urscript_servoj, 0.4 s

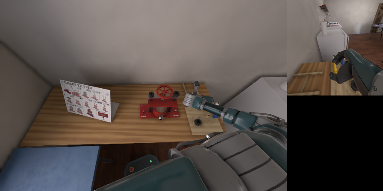R joints -8 65 -25 98 3 -94 172, 358 -577 203, 44 -51 -74, -62 -77 16, 34, tips 15 23 124, 24 72 125, 6 72 125, -10 40 66, -22 39 59. Torso joints 899. Base. Camera 119 -30 839, 53 -18 -83, -33 -94 0
servoj([-0.1409, 1.1308, -0.4427, 1.7116, 0.0485, -1.6355, 3.0091])
rq_move(164)
set_thumb([0.015, 0.023, 0.124])
set_index([0.024, 0.072, 0.125])
set_middle([0.006, 0.072, 0.125])
set_ring([-0.010, 0.040, 0.066])
set_little([-0.022, 0.039, 0.059])
set_torso([0.899])
set_base([0.000, 0.000, 0.0000])

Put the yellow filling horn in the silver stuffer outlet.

servoj([-0.1257, 0.7588, -0.0414, 1.3225, -0.2424, -1.4998, 3.0076])
rq_move(163)
set_thumb([0.015, 0.022, 0.124])
set_little([-0.021, 0.039, 0.059])
set_base([0.000, 0.000, -0.0002])
